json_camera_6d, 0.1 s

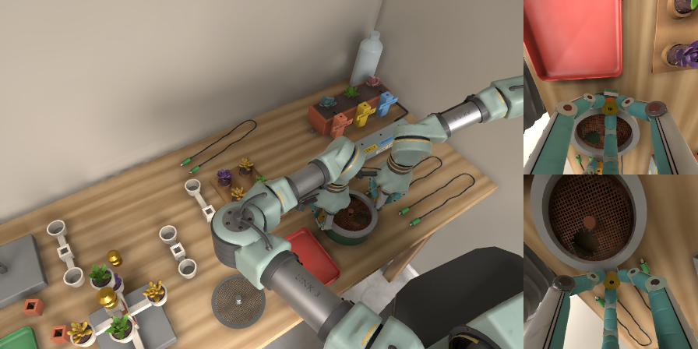R 318 67 1014, -4 60 80, 49 -69 53, 19, tips 0 -17 146, 16 10 146, -15 8 146. L 158 109 976, -4 60 80, -86 -43 28, 20, tips 0 17 146, 16 -9 146, -16 -9 146. Base. Camera 918, 3 -60 -80
{"right": {"position": [0.318, 0.067, 1.014], "rotation": [-0.871, -0.414, 0.265, 0.490, -0.689, 0.534], "gripper": 0.019, "thumb": [0.000, -0.017, 0.146], "index": [0.016, 0.010, 0.146], "middle": [-0.015, 0.008, 0.146]}, "left": {"position": [0.158, 0.109, 0.976], "rotation": [-0.516, 0.675, -0.527, -0.856, -0.433, 0.283], "gripper": 0.020, "thumb": [0.000, 0.017, 0.146], "index": [0.016, -0.009, 0.146], "middle": [-0.016, -0.009, 0.146]}, "base": [0.000, 0.000, 0.000]}

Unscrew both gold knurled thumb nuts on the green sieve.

{"right": {"position": [0.319, 0.065, 1.015], "rotation": [-0.997, 0.039, -0.068, -0.072, -0.801, 0.594], "gripper": 0.004, "thumb": [0.000, -0.010, 0.143], "index": [0.005, 0.001, 0.140], "middle": [-0.004, 0.006, 0.142]}, "left": {"position": [0.158, 0.109, 0.975], "rotation": [0.042, 0.801, -0.597, -0.998, 0.011, -0.055], "gripper": 0.005, "thumb": [0.000, 0.009, 0.142], "index": [0.003, -0.004, 0.140], "middle": [-0.006, -0.001, 0.140]}, "base": [0.000, 0.000, 0.000]}
